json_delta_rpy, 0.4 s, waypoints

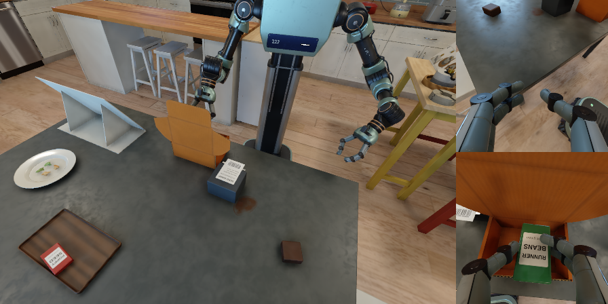R 545 -327 927, 59 -10 -80, -5 -99 9, 38, tips 0 -28 146, 12 20 145, -12 35 146. L 500 301 846, 46 -54 -71, -77 -64 -1, 25, tips 0 21 145, 12 -20 147, -12 -20 147. Base. Camera 1245 -44 1469, -70 -15 -69, -24 97 3

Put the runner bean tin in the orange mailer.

{"right": {"position": {"x": -0.9, "y": 19.6, "z": -14.4}, "rotation": {"roll": 0.2, "pitch": 0.8, "yaw": 1.3}, "grip": 0.17, "thumb": {"thumb_x": 0.0, "thumb_y": 13.1, "thumb_z": -4.0}, "index": {"index_x": 0.0, "index_y": -2.9, "index_z": -0.7}, "middle": {"middle_x": 0.0, "middle_y": -16.8, "middle_z": -3.4}}, "left": {"position": {"x": -0.4, "y": -0.4, "z": 0.3}, "rotation": {"roll": 0.3, "pitch": -0.1, "yaw": 0.4}, "thumb": {"thumb_x": 0.0, "thumb_y": 0.6, "thumb_z": 0.1}, "index": {"index_x": 0.0, "index_y": 0.2, "index_z": 0.2}, "middle": {"middle_x": 0.0, "middle_y": 0.2, "middle_z": 0.1}}, "base": {"forward": 0.1, "left": 0.0, "turn_left": 0.0}}
